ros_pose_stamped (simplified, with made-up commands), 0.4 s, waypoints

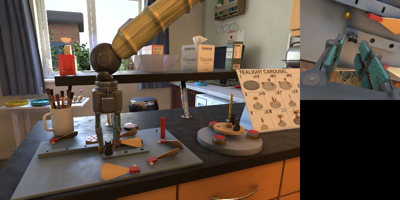R 764 -75 82, 1 1 -100, -44 -90 -2, 32. Base. Camera 293 205 311, 70 -68 -21, -69 -72 0
pose: {position: {x: 0.7642, y: -0.0745, z: 0.0816}, orientation: {x: -0.974, y: 0.228, z: -0.006, w: 0.006}}
gripper: {position: 0.0316}
base: {forward: 0.0000, left: 0.0000, turn_left: 0.000}

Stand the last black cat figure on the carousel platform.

pose: {position: {x: 0.7641, y: -0.0758, z: 0.0609}, orientation: {x: -0.974, y: 0.228, z: -0.006, w: 0.006}}
